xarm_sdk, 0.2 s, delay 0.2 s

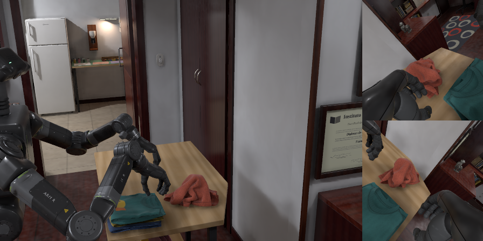R 492 -130 173, -2 10 -99, 98 22 0, 29, tips 15 25 124, 22 69 125, 4 69 125, -12 69 121, -28 71 109. L 526 114 159, -3 -8 -100, -95 32 0, 24, tips 15 -28 124, 21 -66 125, 4 -68 125, -12 -67 121, -27 -69 109. Base. Camera 227 -1369 834, 28 91 -30, 95 -30 -3
right.set_servo_cartesian([492.1, -129.5, 173.1, 179.8, -6.0, 102.5])
right.set_gripper_position(258)
right.move_thumb(14.8, 24.9, 124.2)
right.move_index(21.5, 69.2, 125.5)
right.move_middle(3.7, 68.9, 125.2)
right.move_ring(-12.3, 69.5, 121.4)
right.move_little(-27.7, 71.5, 109.1)
left.set_servo_cartesian([525.7, 114.3, 159.2, 179.9, -4.6, -108.7])
left.set_gripper_position(211)
left.move_thumb(15.4, -27.7, 124.1)
left.move_index(20.6, -65.6, 125.3)
left.move_middle(4.3, -67.5, 125.1)
left.move_ring(-12.3, -67.0, 121.3)
left.move_little(-27.4, -69.1, 109.1)
base.move(0.0, 0.0, 0.0)

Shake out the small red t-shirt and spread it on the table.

right.set_servo_cartesian([492.3, -129.3, 172.9, 179.8, -6.0, 102.5])
right.set_gripper_position(261)
right.move_thumb(14.9, 24.9, 124.1)
right.move_index(21.5, 69.3, 125.5)
right.move_middle(4.4, 69.4, 125.9)
right.move_ring(-12.4, 69.2, 122.0)
right.move_little(-27.7, 71.8, 109.5)
left.set_servo_cartesian([571.9, 116.9, 124.3, 179.8, -1.5, -110.9])
left.set_gripper_position(216)
left.move_thumb(15.3, -27.1, 124.5)
left.move_index(20.6, -66.2, 125.8)
left.move_middle(4.3, -67.1, 125.1)
left.move_ring(-12.3, -66.5, 121.3)
left.move_little(-27.4, -68.6, 109.1)
base.move(0.1, 0.0, 0.0)
